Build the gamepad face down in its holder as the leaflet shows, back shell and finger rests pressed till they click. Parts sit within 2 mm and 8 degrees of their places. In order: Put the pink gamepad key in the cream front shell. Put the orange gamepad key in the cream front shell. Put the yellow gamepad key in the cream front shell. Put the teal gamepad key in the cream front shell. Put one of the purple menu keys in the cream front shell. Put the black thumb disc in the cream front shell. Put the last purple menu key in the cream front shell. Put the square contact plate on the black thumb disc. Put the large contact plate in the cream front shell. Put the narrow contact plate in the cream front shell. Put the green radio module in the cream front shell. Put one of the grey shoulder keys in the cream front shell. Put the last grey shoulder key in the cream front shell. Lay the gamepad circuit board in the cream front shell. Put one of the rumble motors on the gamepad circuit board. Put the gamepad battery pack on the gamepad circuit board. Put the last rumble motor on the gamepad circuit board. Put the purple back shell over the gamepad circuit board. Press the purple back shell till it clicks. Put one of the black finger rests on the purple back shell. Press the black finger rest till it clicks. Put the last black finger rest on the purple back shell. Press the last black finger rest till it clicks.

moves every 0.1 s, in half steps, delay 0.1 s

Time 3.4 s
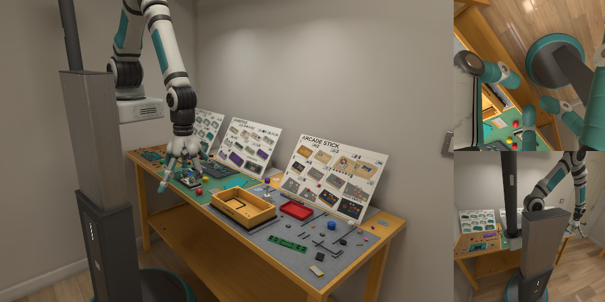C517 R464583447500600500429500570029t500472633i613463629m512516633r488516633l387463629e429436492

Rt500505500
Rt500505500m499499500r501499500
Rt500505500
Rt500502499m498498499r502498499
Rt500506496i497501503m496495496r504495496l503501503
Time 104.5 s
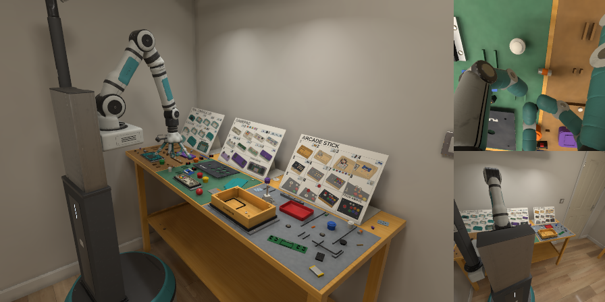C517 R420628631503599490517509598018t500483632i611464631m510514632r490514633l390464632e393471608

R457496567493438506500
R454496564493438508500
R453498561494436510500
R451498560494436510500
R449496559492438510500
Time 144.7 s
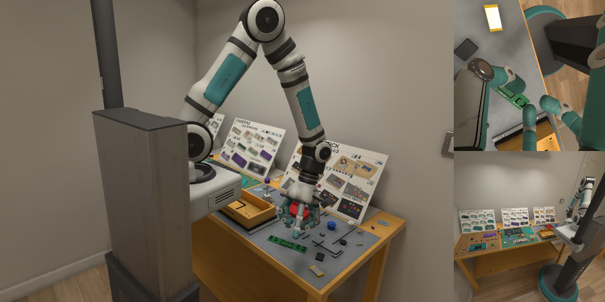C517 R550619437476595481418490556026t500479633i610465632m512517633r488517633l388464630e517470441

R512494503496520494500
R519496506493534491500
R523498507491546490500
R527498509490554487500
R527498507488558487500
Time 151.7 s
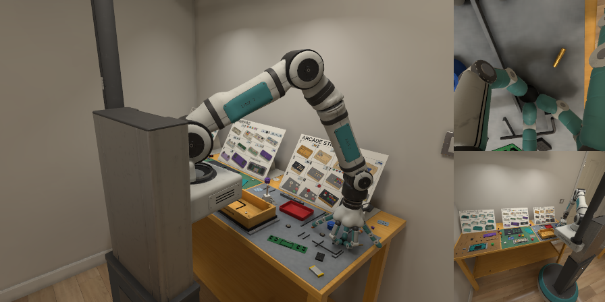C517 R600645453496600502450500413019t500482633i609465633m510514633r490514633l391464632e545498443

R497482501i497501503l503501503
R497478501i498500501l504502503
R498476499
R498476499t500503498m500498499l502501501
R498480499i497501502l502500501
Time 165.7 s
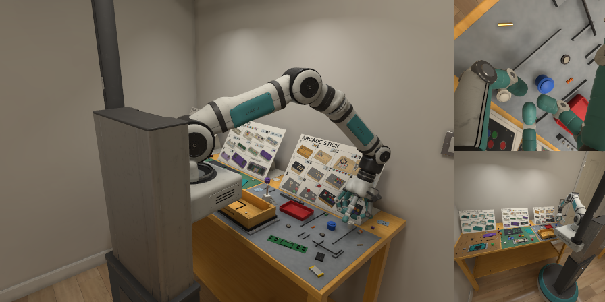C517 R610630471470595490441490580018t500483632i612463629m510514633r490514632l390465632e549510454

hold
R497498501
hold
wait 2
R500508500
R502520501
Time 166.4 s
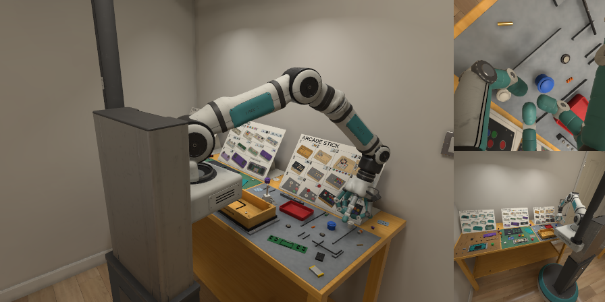C517 R610630471470595490441490580018t500483632i612463629m510514633r490514632l390465632e549510455

R500526500
R501526498
R499522497
R498516499
R498510499
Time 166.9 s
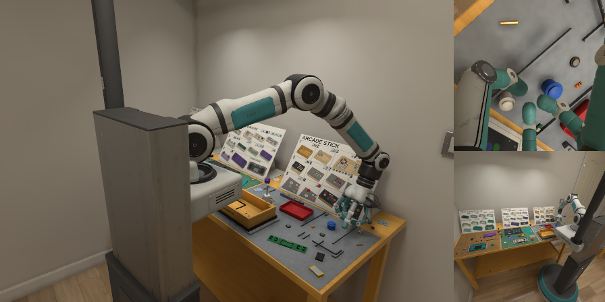C517 R611636471470595490441490580018t500483632i612463629m510514633r490514632l390465632e551515455

R498504499
R500500496
R500498489
R503498488
R503496488
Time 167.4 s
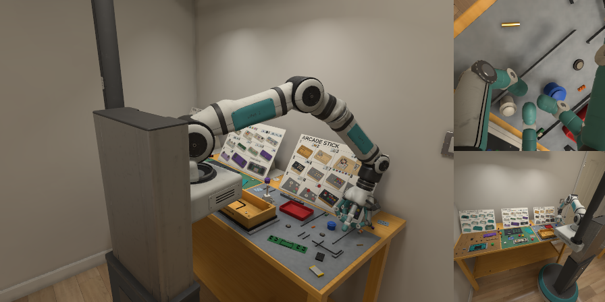C517 R611638470470595490441490580018t500483632i612463629m510514633r490514632l390465632e551516455

R503498488
R503498488
R503498488
R501498487
R501498487
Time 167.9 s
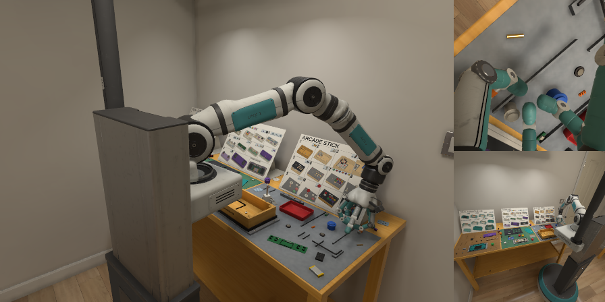C517 R612638467470595490441490580018t500483632i612463629m510514633r490514632l390465632e552517453

R502498490
R500498494
R499496497
R497492501
R496486505
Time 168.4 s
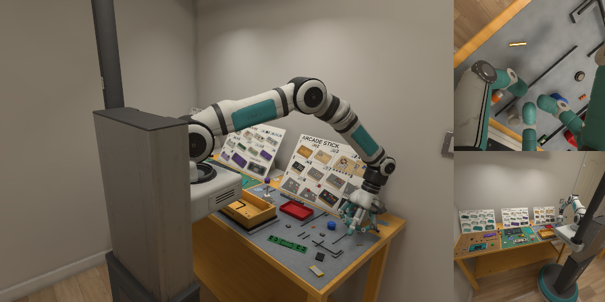C517 R613638465470595490441490580018t500483632i612463629m510514633r490514632l390465632e552517452

R496478505
R497472503
R496466500
R496464499
R498476499
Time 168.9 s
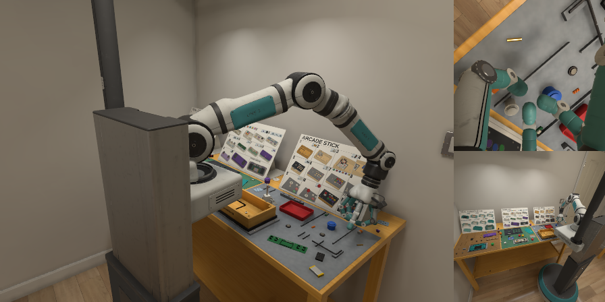C517 R612632466471595490441490580018t500483632i612463629m510514633r490514632l390465632e551513452

R498490499
hold
hold
R513494501500504496500
R526490500500508489500
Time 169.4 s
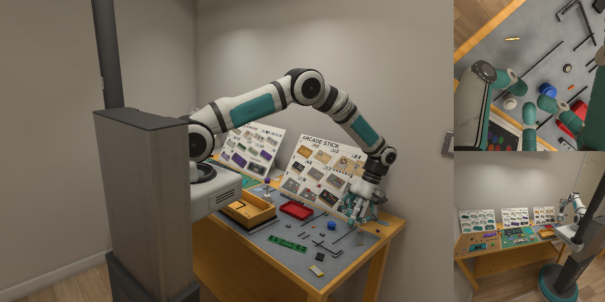C517 R612629466470595490441490580018t500483632i612463629m510514633r490514632l390465632e550511452

R534492496502514484500
R536498495504520478500
R540506492504526474500
R542512493505528472500
R549518500505524476500
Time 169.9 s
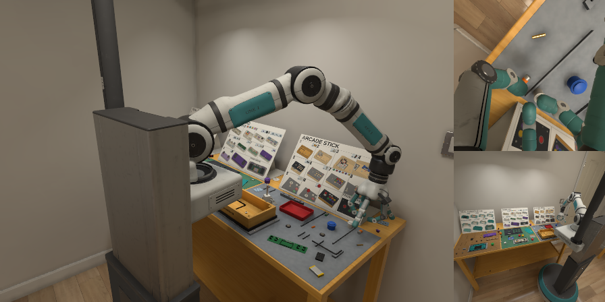C517 R624629465488599496456498590018t500483632i612463629m510514633r490514632l390465632e550509450

R556522511506518481500
R552522521503512488500
R542516525502506494500
R533512524
R525508519
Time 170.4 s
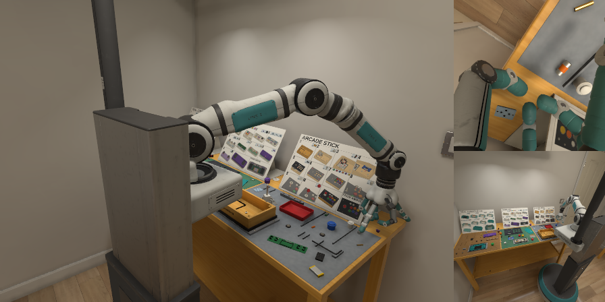C517 R638635470499600500467500594018t500483632i612463629m510514633r490514632l390465632e553518450

R513502510
hold
hold
hold
R498502499500492500500
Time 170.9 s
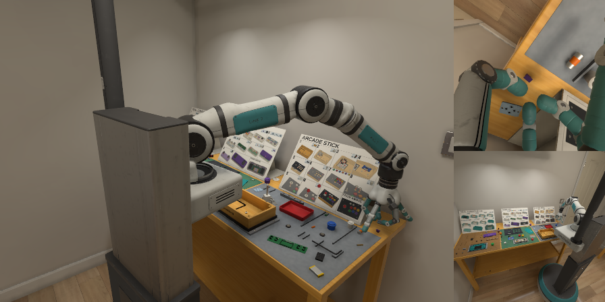C517 R641636471500600500467500594018t500483632i612463629m510514633r490514632l390465632e554523451

R498506499500486500500
R498510499501484498500
R500512500501482498500
R498518499498486499500
R498524499498492499500
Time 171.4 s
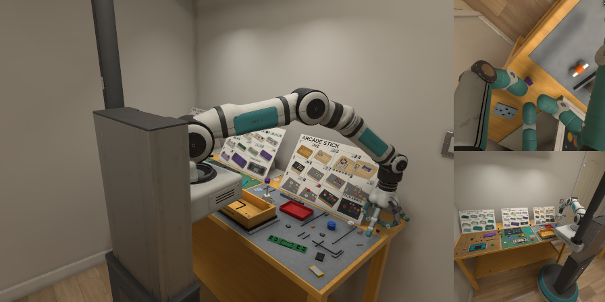C517 R641639471500600500455500589018t500483632i612463629m510514633r490514632l390465632e555525451

R497526501
R498522499
R498516499
R498510499
R497504501
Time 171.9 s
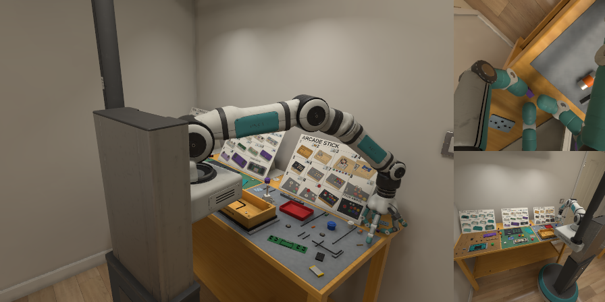C517 R641646471500600500453500588018t500483632i612463629m510514633r490514632l390465632e556530452

hold
Rt500501500m499498500r501499500
Rt500505500m497496500r503496500
Rm497496500
Rt500505500m497496500r503496500
Rt500505500m497496500r503496500
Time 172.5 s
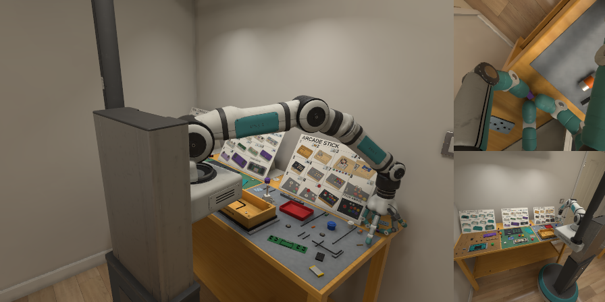C517 R641646471500600500453500588011t500486632i612463629m508511633r492511633l390465632e556530452

Rt500499500m500500499r502498500
R496500499t500502498i499501501m499498497r501499498l498499498
Ri496502503l500499500
Rt500503498i495502504m498498498r501499498l501500501
R498494499i494502505m498498499l502500501
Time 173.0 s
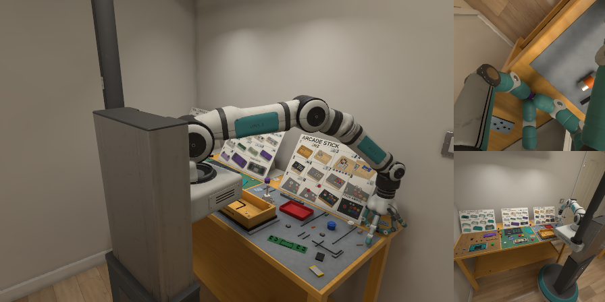C517 R641646471500600500453500588009t500488632i611464631m508510632r493510632l391465633e556530452

R498490499
R498484499i496501503l501501501
R498480499i496501503l504502503
R498476499
R498476499
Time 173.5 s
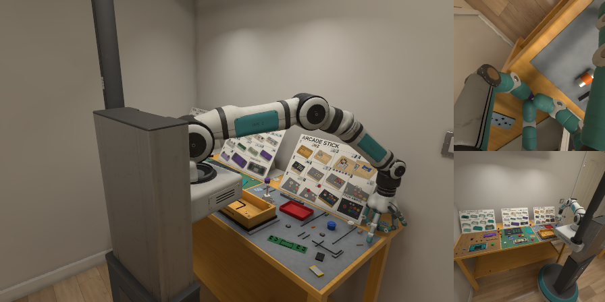C517 R641643471500600500453500588009t500488632i604466636m508510633r492510633l393465635e555528452

R498476499l503501502
R496480499
R496488500
hold
hold
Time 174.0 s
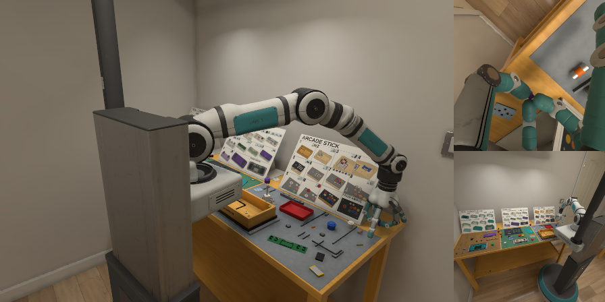C517 R641639471500600500453500588009t500488632i602467638m508510633r492510633l398467638e555525451

hold
R485490490
R467482480
R442472473500504500500
R422466473500506500500
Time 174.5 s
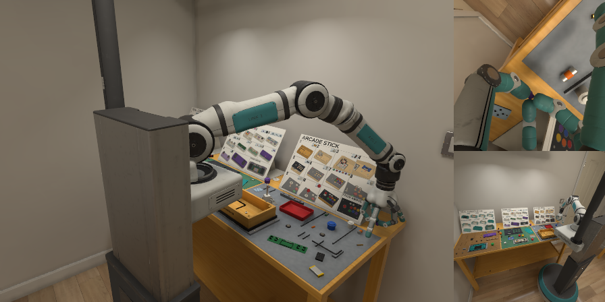C517 R636636469500600500453500588009t500488632i602467638m508510633r492510633l398467638e553519451

R405462486500510500500
R394462501500516500500
R390466516499522502500
R391470530501526503500
R394474539501532503500
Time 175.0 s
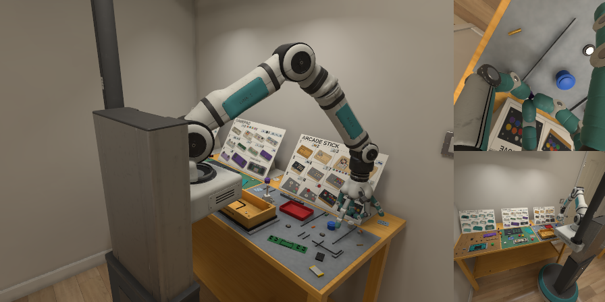C517 R610627468501600500467500594009t500488632i602467638m508510633r492510633l398467638e541494450

R396478545499534502500
R396480549499538502500
R399482554500542500500
R402484558500544500500
R403488560501546503500
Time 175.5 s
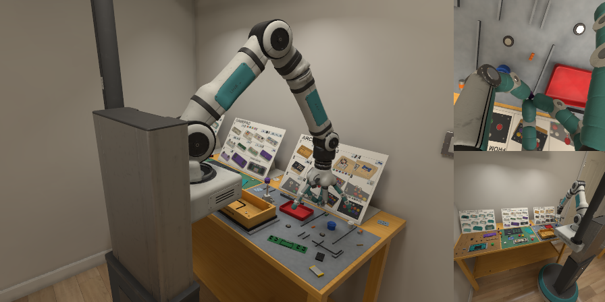C517 R582622482501600500502500600009t500488632i602467638m508510633r492510633l398467638e526480456

R405490561501550503500
R405490561502552501500
R406490564502554501500
R406492564502556501500
R406494564502556501500
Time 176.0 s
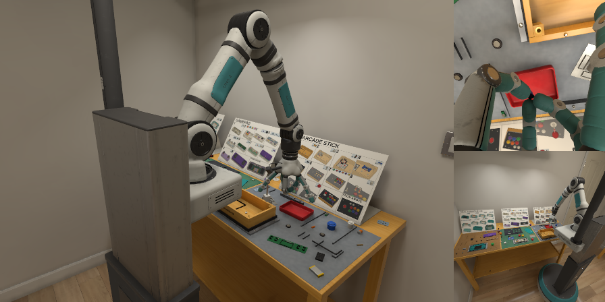C517 R556619500501600500549500587009t500488632i602467638m508510633r492510633l398467638e512473463

R408494564502556501500
R408496564501558503500
R409498567501558503500
R409498567502558501500
R408500564502558501500
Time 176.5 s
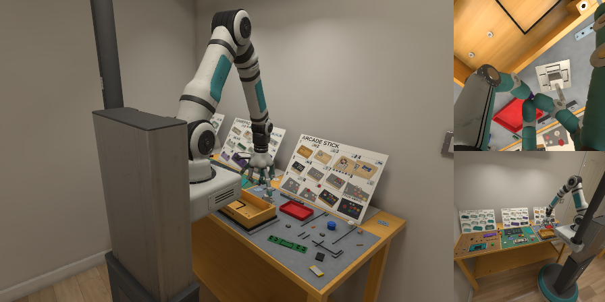C517 R530619518501600499587499550009t500488632i602467638m508510633r492510633l398467638e499471471

R408500564502558501500
R409502567502558501500
R409502567502556501500
R408504564502556501500
R406506564502554501500
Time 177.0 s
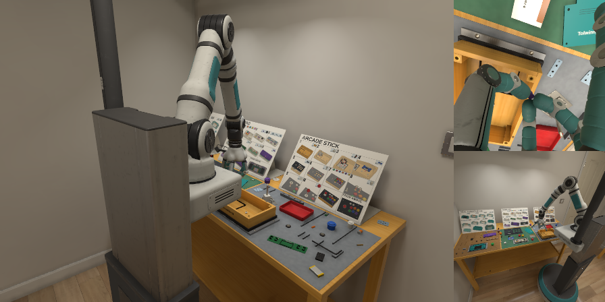C517 R505619536502600499600498498009t500488632i602467638m508510633r492510633l398467638e487472480

R406506564502552501500
R406508562502550501500
R407510560502548501500
R407512560504544501500
R405514559502542501500
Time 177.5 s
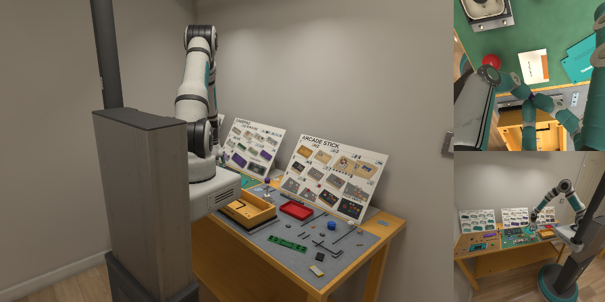C517 R479622554502600499588498453009t500488632i602467638m508510633r492510633l398467638e475478490

R405518559502538501500
R407522555502534501500
R410528552502530501500
R417532546501526503500
R434538536501520503500
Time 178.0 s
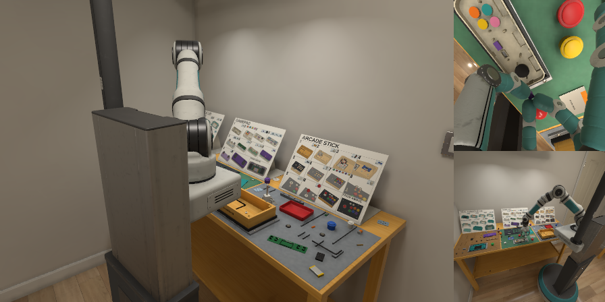C517 R453629570502600499568498427009t500488632i602467638m508510633r492510633l398467638e462490501

R454542525502512501500
R476540512502506501500
R492532503
R501516498
hold
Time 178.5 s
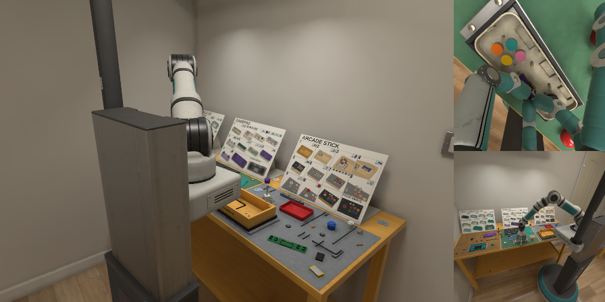C517 R444640575501600499562498421009t500488632i602467638m508510633r492510633l398467638e456501508

hold
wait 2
R501498496
R502496494
R501496496
hold
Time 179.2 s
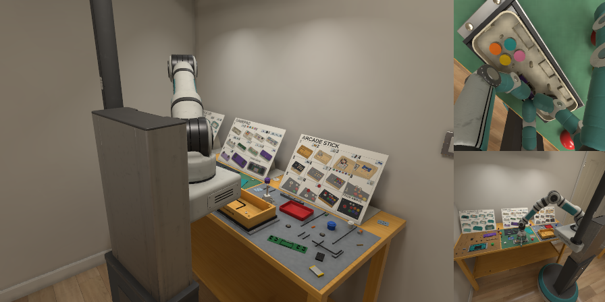C517 R445640575501600499562499421009t500488632i602467638m508510633r492510633l398467638e457501508

hold
R501504498501500498500
R501508498
R501506498
R499502497
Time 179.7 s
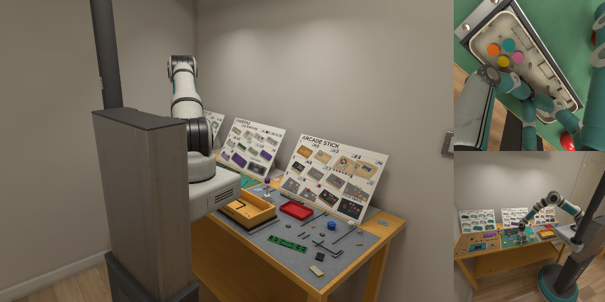C517 R445641575502600499562498421009t500488632i602467638m508510633r492510633l398467638e456502508

R500500496
hold
R501498498
R501500498
hold
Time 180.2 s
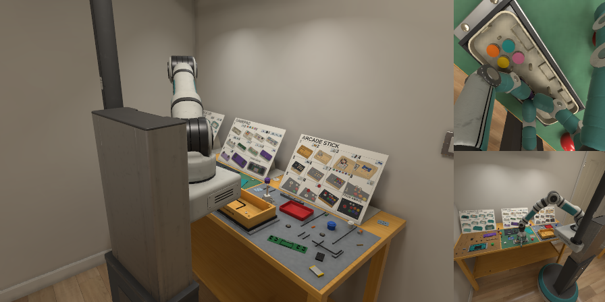C517 R445641575502600500562499421009t500488632i602467638m508510633r492510633l398467638e456502508

hold
hold
R499500497
hold
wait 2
R501498496
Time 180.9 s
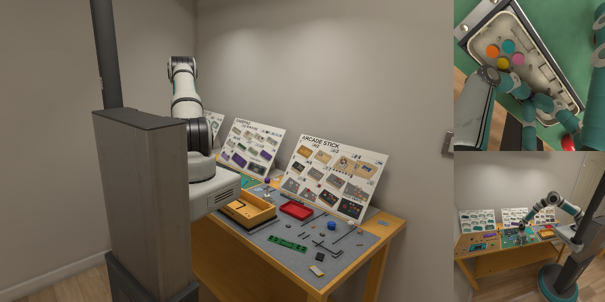C517 R445642575502600500562498421009t500488632i602467638m508510633r492510633l398467638e456502509

Rt500502499m499498500
Rt500501500m500499500r501499500
Rt500499500m500501500r500501500
Rr499501500
Rt500498500m501502500
Rt500497500i505499497m502503500r498503500l495498496
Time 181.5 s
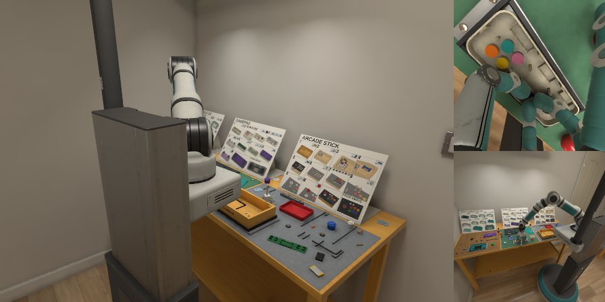C517 R445642575502600500562499421009t500487633i602467638m508510633r492510633l398467638e456502509

Rt500497500i507498494l492497494
Ri508498494l491497493
Rl493498495
R499496497
R499492497i504498496l498499498
